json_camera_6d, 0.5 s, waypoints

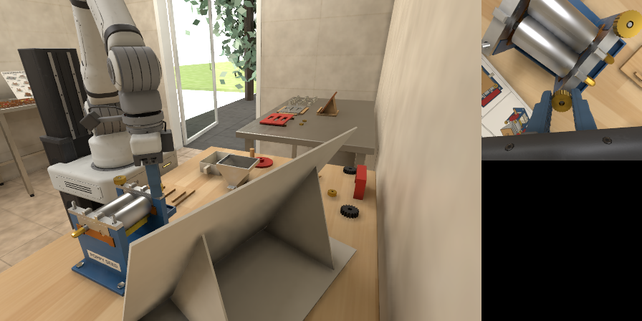R -170 54 509, 2 92 40, -29 -38 88, 23. Base. Camera 1245, -2 -92 -39
{"arm": {"position": [-0.170, 0.054, 0.509], "rotation": [-0.956, 0.138, -0.260, -0.294, -0.376, 0.879], "gripper": 0.023}, "base": [0.000, 0.000, 0.000]}

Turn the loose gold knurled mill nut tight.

{"arm": {"position": [-0.170, 0.053, 0.509], "rotation": [-0.752, -0.256, 0.607, 0.659, -0.316, 0.683], "gripper": 0.000}, "base": [0.000, 0.000, 0.000]}
